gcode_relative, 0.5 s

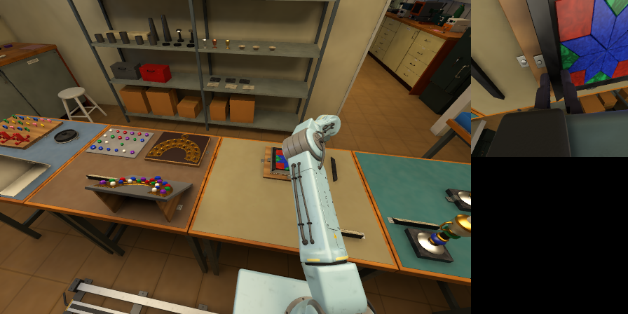R 721 -57 58, 0 10 -99, 0 99 10, 16. Base. Camera 20 198 703, 70 12 -71, 17 -99 0

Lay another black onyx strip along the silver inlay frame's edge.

G91 G1 X0.5 Y1.7 Z-11.2 A0.6 B-0.4 C0.0 S0.0
